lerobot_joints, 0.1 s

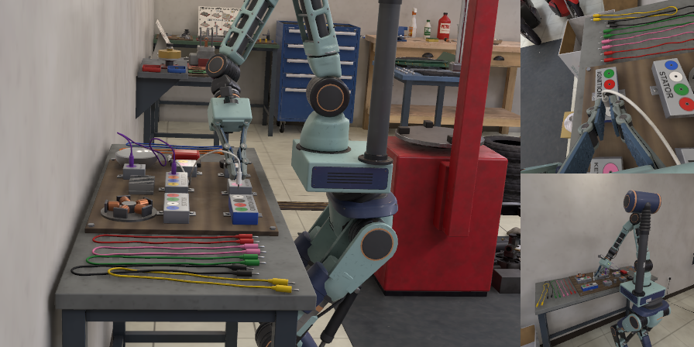R joints 3 11 24 139 65 42 -133, 288 292 102, -11 67 -73, 99 16 0, 11. Torso joints 306. Base. Camera 440 2002 548, -12 -96 -25, -99 11 5
{"j1.pos": 3.0, "j2.pos": 10.9, "j3.pos": 24.0, "j4.pos": 138.9, "j5.pos": 64.7, "j6.pos": 42.4, "j7.pos": -132.9, "grip.pos": 8, "t1.pos": 305.9, "forward.pos": 0.0, "left.pos": 0.0, "turn_left.pos": 0.0}

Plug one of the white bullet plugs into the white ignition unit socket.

{"j1.pos": 3.4, "j2.pos": 12.6, "j3.pos": 24.2, "j4.pos": 139.1, "j5.pos": 66.2, "j6.pos": 41.7, "j7.pos": -136.5, "grip.pos": 0, "t1.pos": 306.0, "forward.pos": -0.2, "left.pos": -0.1, "turn_left.pos": 0.0}
